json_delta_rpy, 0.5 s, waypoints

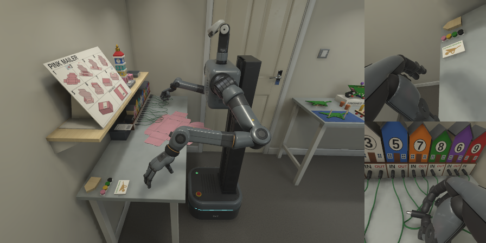R 457 -447 61, 19 40 -90, 84 -54 -6, 0, tips 16 33 107, 25 54 109, 6 45 63, -14 43 57. L 386 525 119, -1 1 -100, -88 -47 0, 96, tips 17 13 122, 29 -106 123, 6 -107 125, -18 -107 121. Base. Camera 277 1092 743, 1 -86 -51, -100 -1 0

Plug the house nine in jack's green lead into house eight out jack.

{"right": {"position": {"x": 30.3, "y": -35.9, "z": -5.1}, "rotation": {"roll": -1.2, "pitch": 0.0, "yaw": -21.2}, "grip": 0.01, "thumb": {"thumb_x": 2.0, "thumb_y": 8.0, "thumb_z": -2.9}, "index": {"index_x": -1.0, "index_y": -8.1, "index_z": -4.8}, "middle": {"middle_x": 0.0, "middle_y": 0.0, "middle_z": -0.3}, "ring": {"ring_x": 0.2, "ring_y": -0.5, "ring_z": 0.6}}, "left": {"position": {"x": 0.1, "y": 0.0, "z": -0.1}}}
